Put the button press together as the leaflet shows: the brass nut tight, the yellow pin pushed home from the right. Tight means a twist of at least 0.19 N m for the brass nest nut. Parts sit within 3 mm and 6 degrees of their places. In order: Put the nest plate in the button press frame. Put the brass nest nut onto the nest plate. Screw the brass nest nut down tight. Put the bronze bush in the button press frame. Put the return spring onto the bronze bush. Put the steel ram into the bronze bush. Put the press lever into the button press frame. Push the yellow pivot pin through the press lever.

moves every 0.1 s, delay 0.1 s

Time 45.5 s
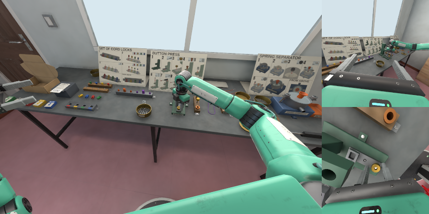C544 R527638387500600499561499421038e601595330 L381564339576506565565507424110e375631253

R501499499500444500500
R501498499500444501500
R501499499500444501500
R501499499500444501500
R500499499500444501500
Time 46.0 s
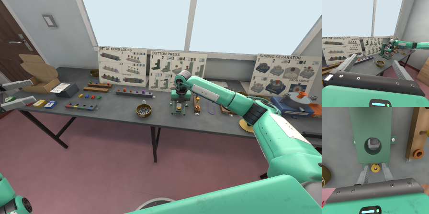C544 R527638387501600499600499510038e602590331 L381564339576506565565507424110e375631253

R500499499500444501500
R501499500500444501500
R501499500500444501500
R501499499500444501500
R501499499500444500500
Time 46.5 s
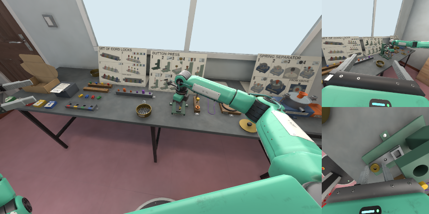C544 R527638387500600499545501589038e603586332 L381564339576506565565507424110e375631253

R501499499500444500500
R500499499500443501500
R500499499500444501500
R501499499500444501500
R501499499500444500500
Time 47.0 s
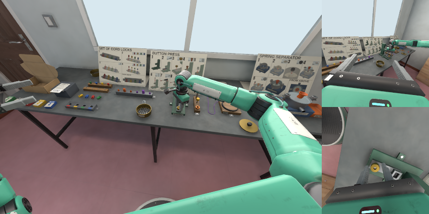C544 R527638387500600499439501580038e604582333 L381564339576506565565507424110e375631253

R501499500500444500500
R500499499500444501500
R500499499500444501500
R500499499500444500500
R501499499500445500500
